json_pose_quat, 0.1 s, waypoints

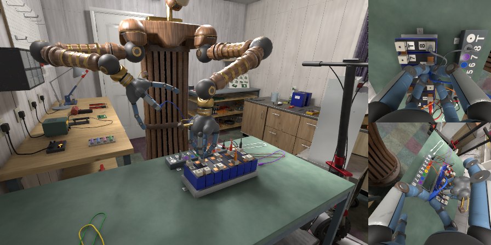R 487 -185 311, 4 71 -71, 100 -5 1, 6, tips 0 -13 162, 115 0 177, 0 13 162, -116 0 177. L 654 -34 138, 1 0 -100, -62 -78 0, 6, tips 0 15 178, 12 -1 180, 1 -11 179, -13 0 179. Base. Camera 1296 -360 529, -89 33 -33, 34 94 1
{"right": {"position": [0.487, -0.185, 0.311], "rotation": [0.261, -0.670, -0.636, -0.281], "gripper": 0.006, "thumb": [0.000, -0.013, 0.162], "index": [0.115, 0.000, 0.177], "middle": [0.000, 0.013, 0.162], "ring": [-0.116, 0.000, 0.177]}, "left": {"position": [0.654, -0.034, 0.138], "rotation": [0.001, 0.944, -0.331, 0.003], "gripper": 0.006, "thumb": [0.000, 0.015, 0.178], "index": [0.012, -0.001, 0.180], "middle": [0.001, -0.011, 0.179], "ring": [-0.013, 0.000, 0.179]}, "base": [0.000, 0.000, 0.000]}

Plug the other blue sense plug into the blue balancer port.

{"right": {"position": [0.488, -0.185, 0.310], "rotation": [0.259, -0.673, -0.634, -0.280], "gripper": 0.000, "thumb": [0.000, -0.005, 0.155], "middle": [0.000, -0.001, 0.151], "ring": [-0.117, 0.000, 0.176]}, "left": {"position": [0.652, -0.033, 0.122], "rotation": [0.000, 0.943, -0.333, 0.000], "gripper": 0.000, "thumb": [0.000, -0.003, 0.167], "index": [-0.018, 0.000, 0.160], "middle": [0.000, 0.017, 0.159], "ring": [0.016, 0.000, 0.160]}}
